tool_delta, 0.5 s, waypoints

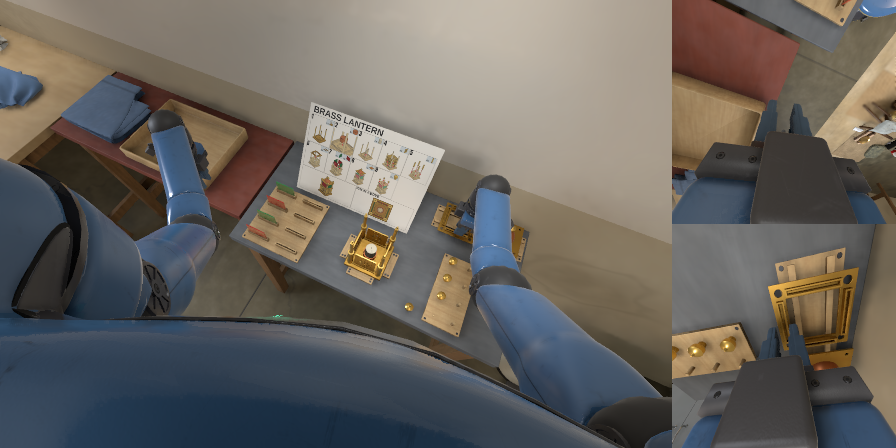R 394 863 416, 0 100 0, 45 0 89, 17. L -404 763 530, 0 100 0, -26 0 -97, 22. Base. Camera 922, 0 89 45, 100 0 0

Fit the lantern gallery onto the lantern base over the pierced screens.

R500501505 L500500506 B500500500
